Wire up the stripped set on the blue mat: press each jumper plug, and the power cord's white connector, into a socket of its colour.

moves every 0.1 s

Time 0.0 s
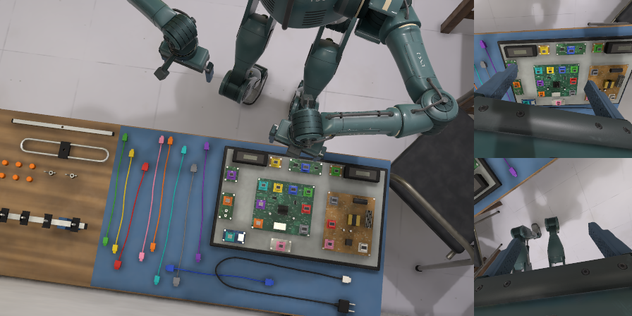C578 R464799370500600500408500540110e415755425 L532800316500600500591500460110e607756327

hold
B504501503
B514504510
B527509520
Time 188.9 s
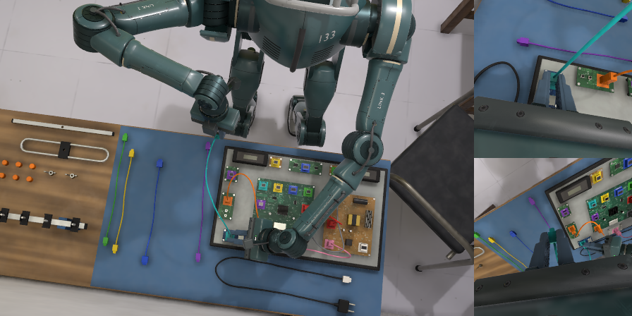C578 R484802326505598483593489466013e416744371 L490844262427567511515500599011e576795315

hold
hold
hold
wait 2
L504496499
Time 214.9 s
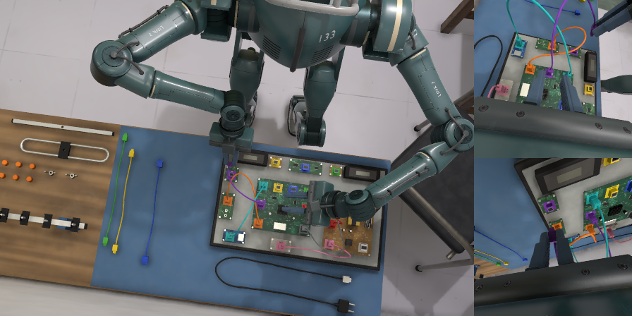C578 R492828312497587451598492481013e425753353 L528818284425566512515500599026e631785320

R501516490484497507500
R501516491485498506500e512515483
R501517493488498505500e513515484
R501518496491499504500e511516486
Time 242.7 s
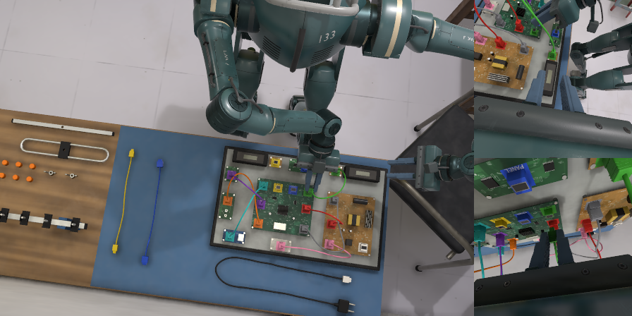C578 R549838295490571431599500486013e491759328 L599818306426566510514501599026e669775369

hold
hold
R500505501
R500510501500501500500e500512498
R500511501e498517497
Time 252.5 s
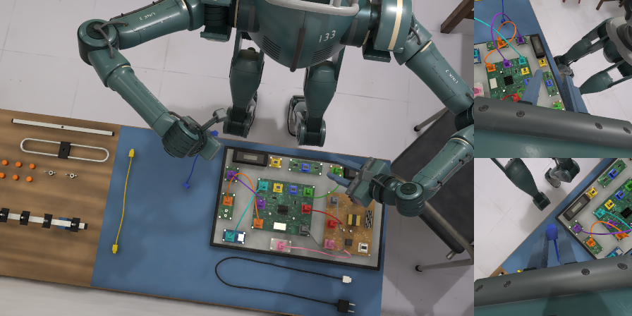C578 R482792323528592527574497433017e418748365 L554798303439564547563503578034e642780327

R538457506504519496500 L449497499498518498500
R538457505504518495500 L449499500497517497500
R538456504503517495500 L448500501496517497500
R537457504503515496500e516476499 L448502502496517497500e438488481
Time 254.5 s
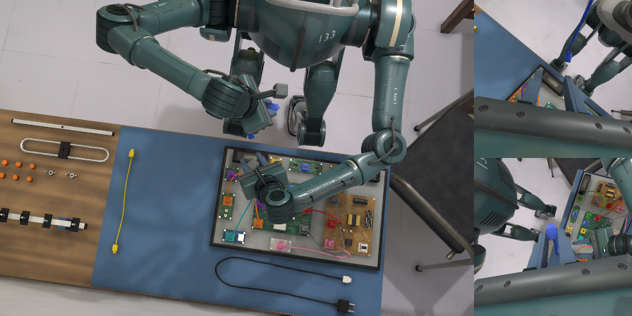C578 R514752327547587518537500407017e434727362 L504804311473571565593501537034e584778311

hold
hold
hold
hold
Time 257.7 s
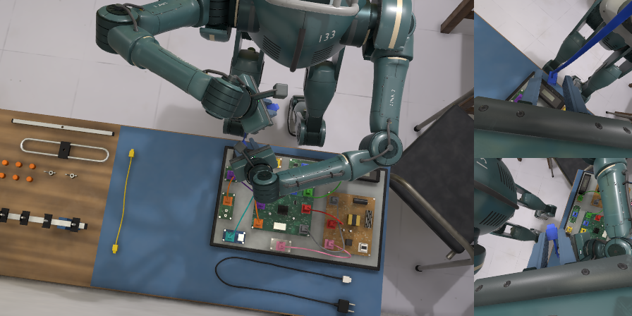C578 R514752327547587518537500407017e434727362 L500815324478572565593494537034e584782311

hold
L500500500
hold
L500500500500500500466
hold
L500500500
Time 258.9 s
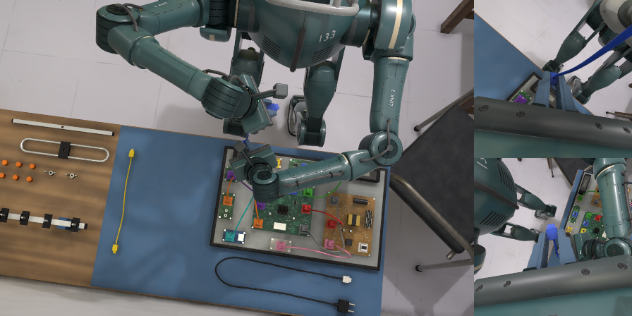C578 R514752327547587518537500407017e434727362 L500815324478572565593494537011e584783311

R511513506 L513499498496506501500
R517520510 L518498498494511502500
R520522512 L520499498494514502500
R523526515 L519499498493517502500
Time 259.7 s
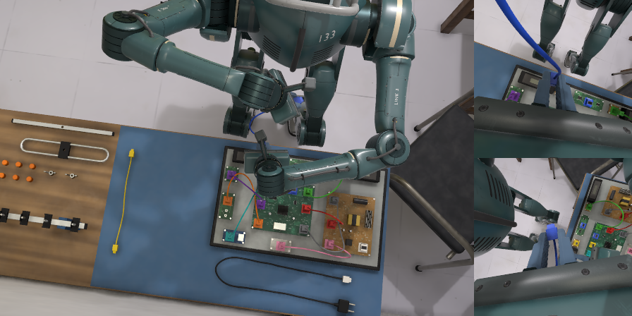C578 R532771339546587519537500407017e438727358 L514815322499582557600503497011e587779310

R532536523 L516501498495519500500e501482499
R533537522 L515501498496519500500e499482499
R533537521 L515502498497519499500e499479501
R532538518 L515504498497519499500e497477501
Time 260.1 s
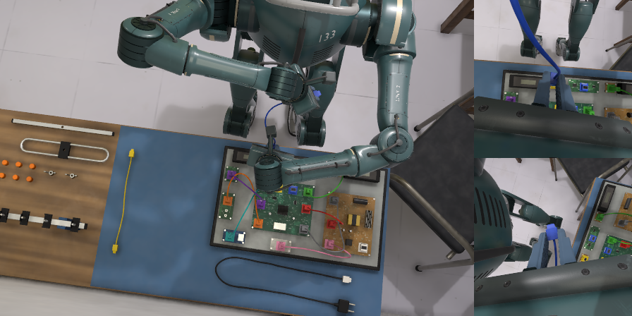C578 R546787348546587519537500407017e449724353 L521816321514585550595502470011e587771310

R531539514 L514504498497519499500e498480502
R530536510 L513503497497519499500e495480502
R528535508 L513506496498519498500e494485502
R525530507 L512505496498519497500e492484503
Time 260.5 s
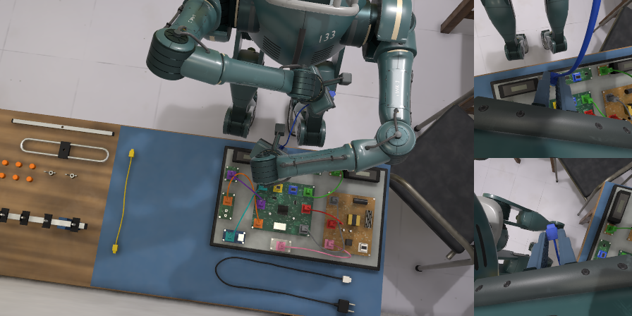C578 R558802353546587519537501407017e464724346 L527818320528587541584498445011e585764311

R522526508 L512506497498519497500e493483504
R518522508499500500500 L512506497498519497500e492481505
R514516506 L512506496499519497500e493486504
R508509504 L512507496500520496500e493491503
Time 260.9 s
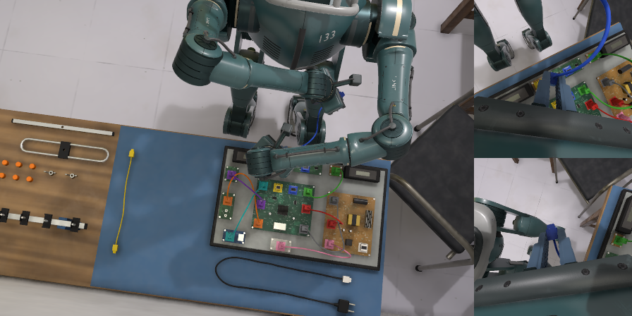C578 R565811356546587519537500407017e477724344 L531820319540586530568494427011e582757313

L512507496500519496500e492489504
L512507496500519496500e493490504
L512508496501519496500e496496502
R500500500 L513508495502519495500e493494503
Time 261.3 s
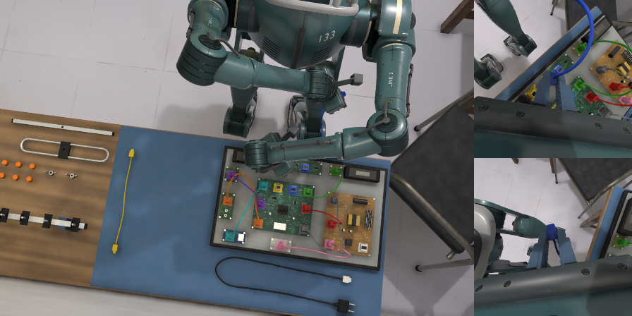C578 R566812357546587518537500407017e478724344 L537824317553583516541491409011e579754314

L513509496502518495500e492491504
L513509496503518495500e494495503
L513509496503518494500
L513511495504518493500
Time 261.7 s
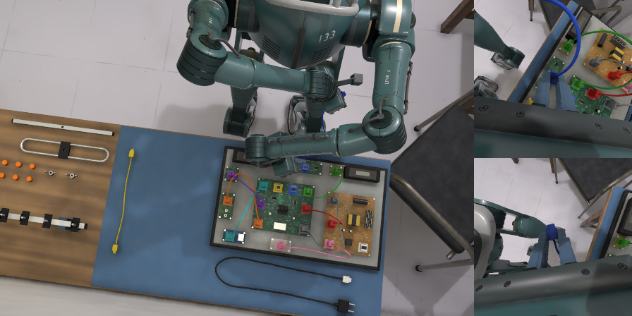C578 R566812357546587518537500407017e478724344 L543828315562578504515493401011e577752315

L513512496504518493500
L512514496504516493500
L509515497503513494500
L505516498503510495500
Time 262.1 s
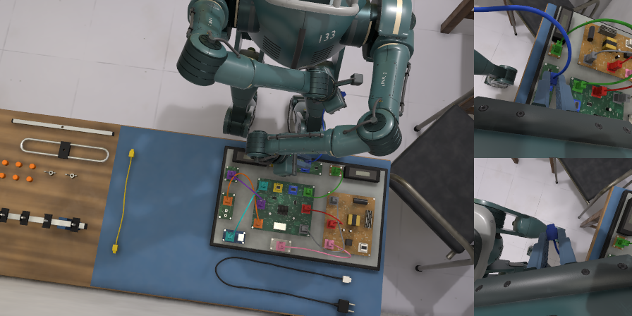C578 R566812357546587518537500407017e478724344 L547833313569572493492498400011e575756315

L502514499502507496500
L501509500501504498500
hold
hold
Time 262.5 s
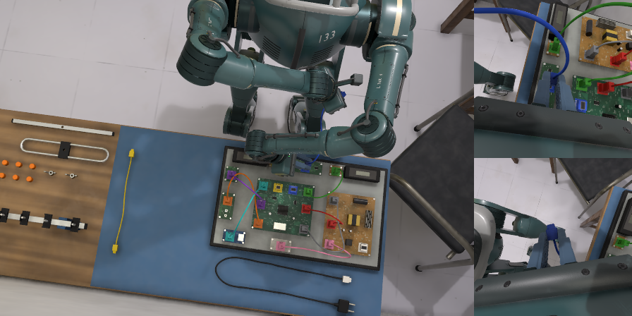C578 R566812357546587518537500407017e478724344 L548837313571570489485500401011e573758314

hold
L500506500
L500511500
L500512500
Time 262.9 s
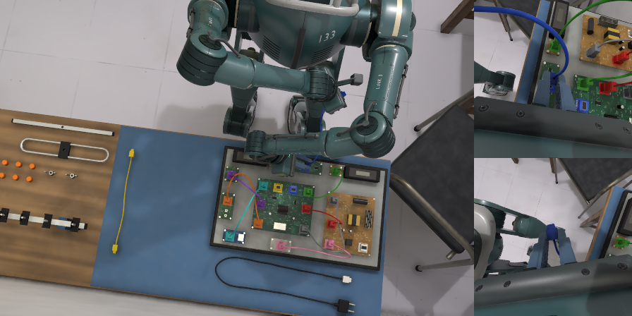C578 R566812357546587518537500407017e478724344 L548840313571570489485500401011e572760314

L500510500500500501500
L500508500
L501507500e499501500
L500506500
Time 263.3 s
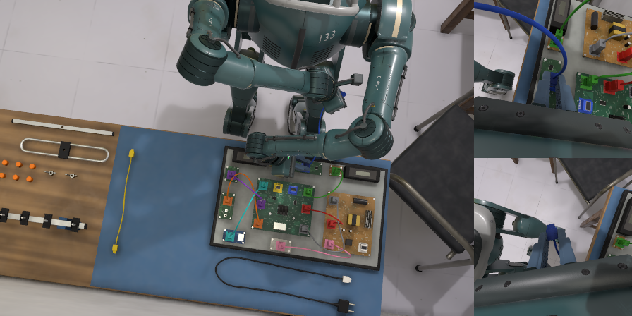C578 R566812357546587518537500407017e478724344 L548843313570570489485500401011e572762314

L500505500
L500506500
L500508500
L500509500
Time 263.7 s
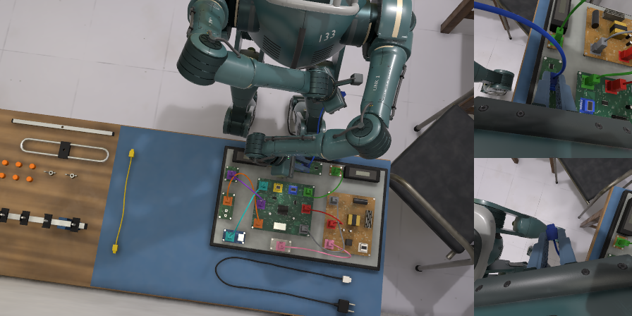C578 R566812357546587518537500407017e478724344 L548844313571570489485500401011e571763314

L500510500
L501509500
L501511500
hold
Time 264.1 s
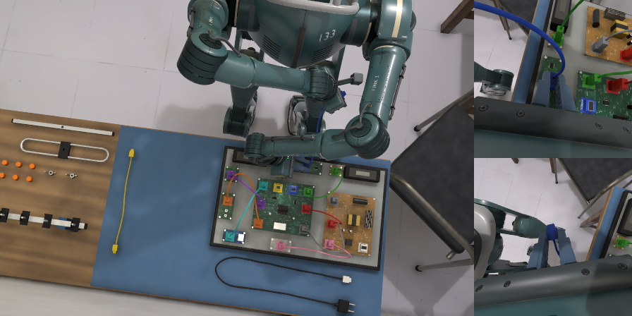C578 R566812357546587518537500407017e478724344 L548845313571569489485499401011e571764314

hold
L501506500501500501500
L500500500500500501500
L500499500
hold
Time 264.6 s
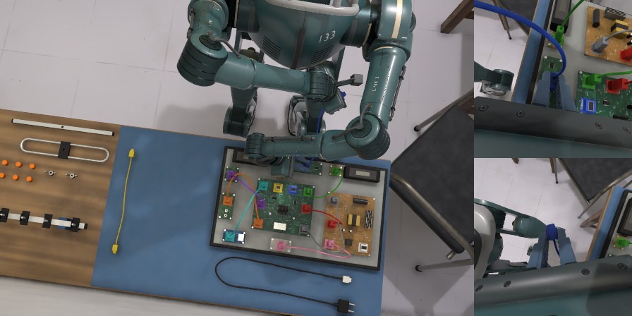C578 R566812357546587518537500407017e478724344 L548845313571570489485499401011e571763314

hold
hold
L500499500500500499515
hold
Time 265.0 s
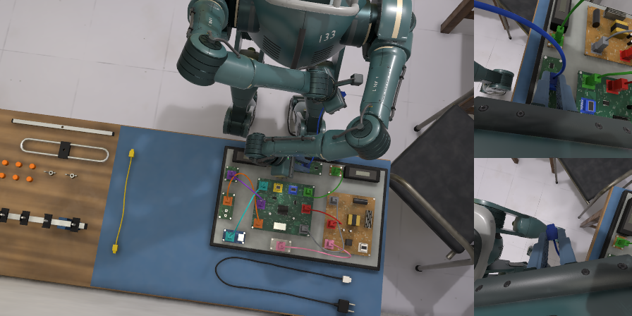C578 R566812357546587518537500407017e478724344 L548845313571569489485499401017e571763314

hold
hold
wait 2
L499499500
L495490500
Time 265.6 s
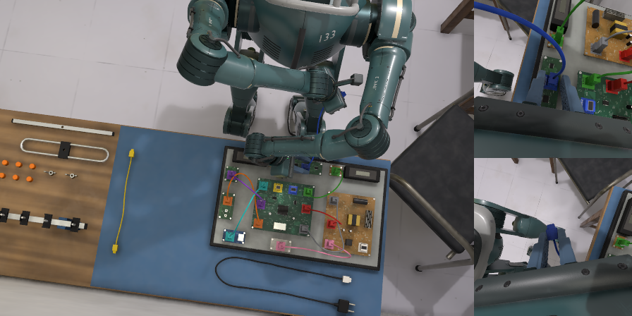C578 R566812357546587518537500407017e478724344 L548845313571569489485499401026e571763314

L490479501500500501500
L485469502500500504500e500479504
L482463503500500508500e504472505
L481461503500499513500e513472503
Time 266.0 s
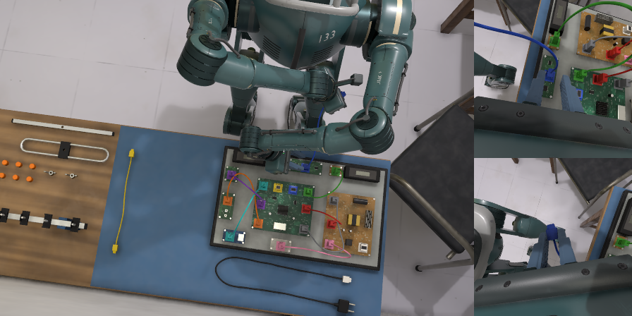C578 R566812357546587518537500407017e478724344 L541831314565575489485498401026e571755316

L482463503500498516500e521474502
L484467502500497518500
L485471501500497518500
L486472501501497518500
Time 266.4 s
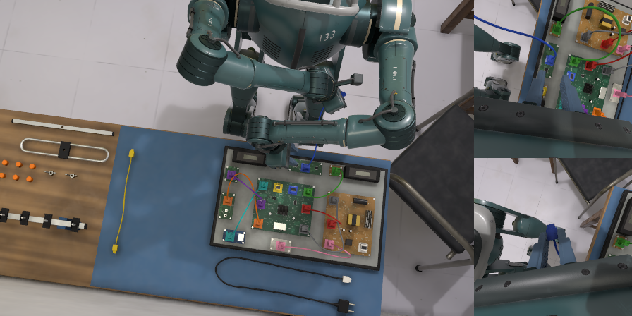C578 R566812357546587518537500407017e478724344 L535818315545589491490495401026e581746316

L486471500501496518500
L485467499500495518500
R499500498 L483463498500494517500
R496499490498498500500 L481457494500494514500e511484507
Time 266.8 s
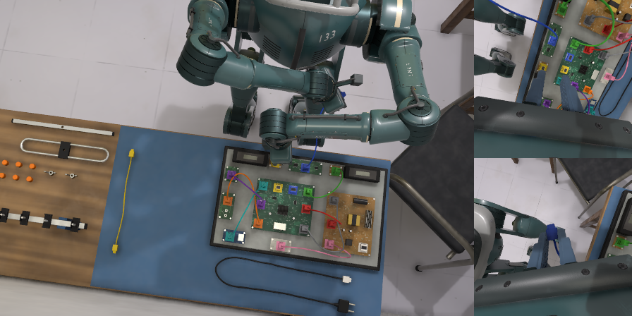C578 R566812356546587518537500407017e478724344 L528803314522597494499494400026e590741317

R491498481495496500500 L482455488499493511500e504483508
R488498475490495501500 L486458477498493509500e503487507
R487498474486494503500 L493466467498493509500e506494503
R488498473484493506500 L502478457498493511500e515502499
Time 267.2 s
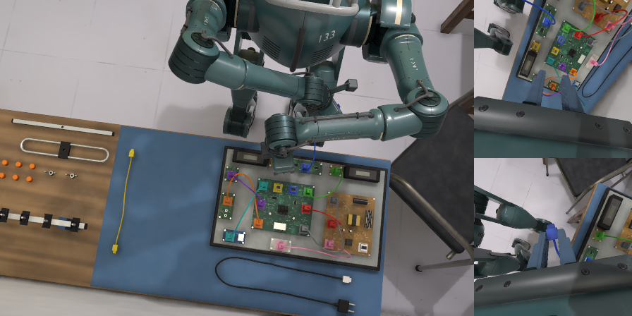C578 R561811346543590508545486412017e474723345 L523787304509599493510492401026e592736320

R489498473483492507500 L510489452498494513500e522508496
R489499474484492508500 L515496450499495512500e523512495
R489499476484492508500 L518496453500496509500
R488499477485491509500 L521491460500497505500
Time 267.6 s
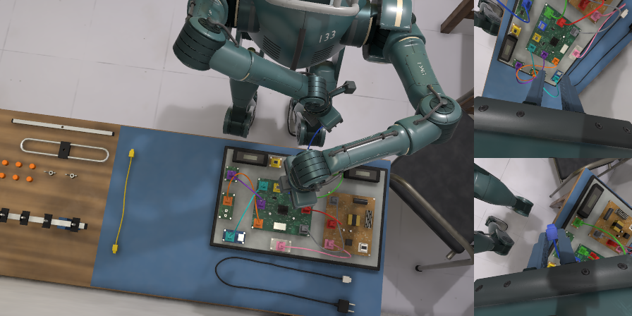C578 R556811336533594491557473423017e477718350 L529784284494600493518494402026e601740318

R488500476486490510500 L523485468
R488500475488490511500 L519480476
R488500474488489511500 L513481482500500500500
R487501475488489511500 L506488490
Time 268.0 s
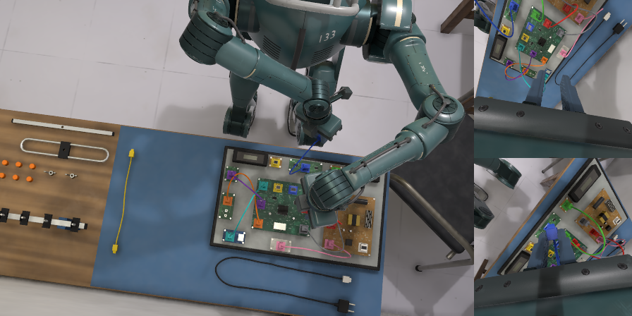C578 R552811325521595478573470438017e480716352 L536777274493600493519494402026e602740318

R487503475488488511500
R488504475487489510500 L500499500
R489505475486489509500
R489507477485490509500
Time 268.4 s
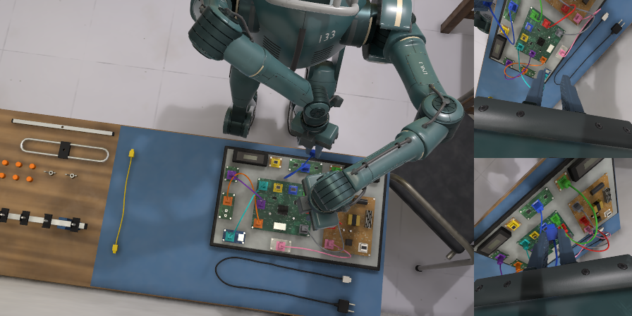C578 R547812316513593466584471454017e485715354 L537776274493599493518494402026e602740318

R489508479485491509500e517497506
R490509481484492509500e514503499
R491510482484493509500e510508492
R492511483484494509500e510513488
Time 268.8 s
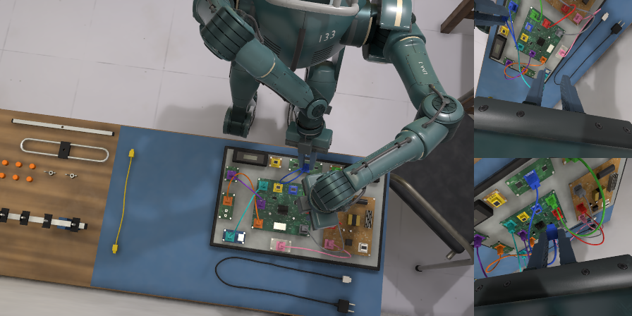C578 R542817307505583445593476472017e491715354 L537776274493599493519494402026e602740318

R493511484484495509500e508517484
R494514485484496510500e509522480
R494515486484496511500e510527477
R495517486484497512500e513532476
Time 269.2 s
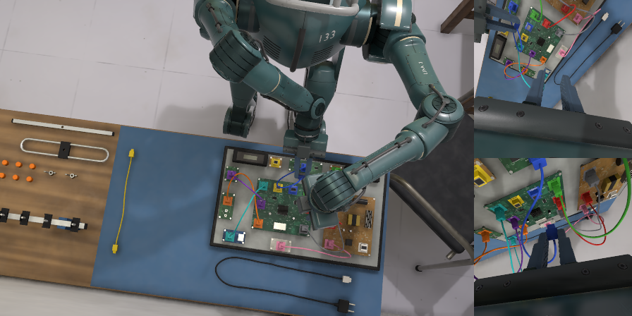C578 R540822301499571430597484482017e495724346 L537776274493599493519494402026e602740318

R495519488485498511500e514535478
R496522490486498511500e516536481
R496523492488499510500e516536484
R497523495491500508500e512536485
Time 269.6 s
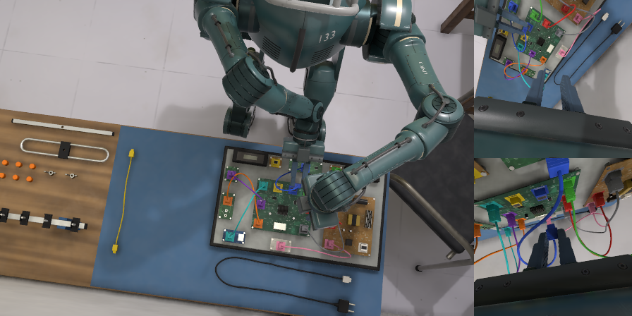C578 R538832297490553416599497487017e501739338 L537776274493599493519494402026e602740318

R498522497494502504500e506535486
R499515499
hold
hold
hold
